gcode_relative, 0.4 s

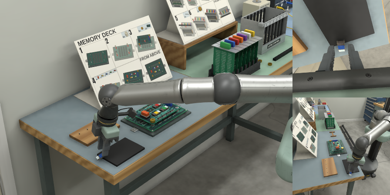R 696 338 42, 19 -1 -98, -77 62 -16, 26. Base. Camera -7 1537 1004, 36 -80 -48, -92 -40 -2

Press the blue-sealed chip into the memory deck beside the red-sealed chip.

G91 G1 X1.5 Y-0.9 Z-10.6
